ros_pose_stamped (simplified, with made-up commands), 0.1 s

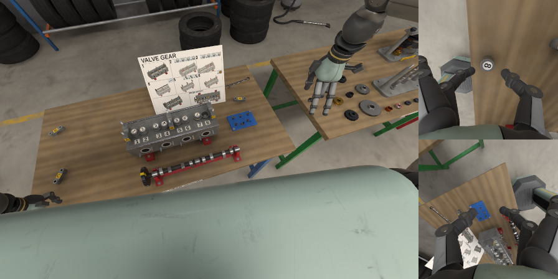R 491 -441 315, -1 0 -100, -99 17 1, 42, tips 0 -31 145, 23 103 129, 0 29 147, -23 102 129. L 230 606 62, 0 0 -100, 99 16 0, 48, tips 0 33 145, 23 -102 130, 0 -32 146, -23 -102 130. Base. Camera 115 -8 783, 44 -6 -90, -13 -99 0
right_pose: {position: {x: 0.4913, y: -0.4415, z: 0.3150}, orientation: {x: 0.645, y: -0.764, z: -0.002, w: 0.002}}
right_gripper: {position: 0.0418}
right_thumb: {thumb_x: 0.0000, thumb_y: -0.0306, thumb_z: 0.1450}
right_index: {index_x: 0.0230, index_y: 0.1025, index_z: 0.1290}
right_middle: {middle_x: 0.0000, middle_y: 0.0289, middle_z: 0.1467}
right_ring: {ring_x: -0.0230, ring_y: 0.1025, ring_z: 0.1290}
left_pose: {position: {x: 0.2302, y: 0.6064, z: 0.0623}, orientation: {x: 0.647, y: 0.763, z: 0.001, w: 0.002}}
left_gripper: {position: 0.0480}
left_thumb: {thumb_x: 0.0000, thumb_y: 0.0334, thumb_z: 0.1446}
left_index: {index_x: 0.0230, index_y: -0.1021, index_z: 0.1295}
left_middle: {middle_x: 0.0000, middle_y: -0.0323, middle_z: 0.1462}
left_ring: {ring_x: -0.0230, ring_y: -0.1023, ring_z: 0.1295}
base: {forward: 0.0000, left: 0.0000, turn_left: 0.000}

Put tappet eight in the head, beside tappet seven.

right_pose: {position: {x: 0.4917, y: -0.4412, z: 0.3149}, orientation: {x: 0.645, y: -0.764, z: -0.003, w: 0.002}}
right_gripper: {position: 0.0421}
right_thumb: {thumb_x: 0.0000, thumb_y: -0.0315, thumb_z: 0.1449}
right_index: {index_x: 0.0230, index_y: 0.1023, index_z: 0.1290}
right_middle: {middle_x: 0.0000, middle_y: 0.0292, middle_z: 0.1467}
right_ring: {ring_x: -0.0230, ring_y: 0.1023, ring_z: 0.1290}
left_pose: {position: {x: 0.2289, y: 0.6049, z: 0.0464}, orientation: {x: 0.647, y: 0.763, z: 0.001, w: 0.002}}
left_gripper: {position: 0.0484}
left_thumb: {thumb_x: 0.0000, thumb_y: 0.0333, thumb_z: 0.1447}
left_index: {index_x: 0.0230, index_y: -0.1024, index_z: 0.1293}
left_middle: {middle_x: 0.0000, middle_y: -0.0320, middle_z: 0.1462}
left_ring: {ring_x: -0.0230, ring_y: -0.1016, ring_z: 0.1299}
base: {forward: 0.0000, left: -0.0002, turn_left: 0.000}
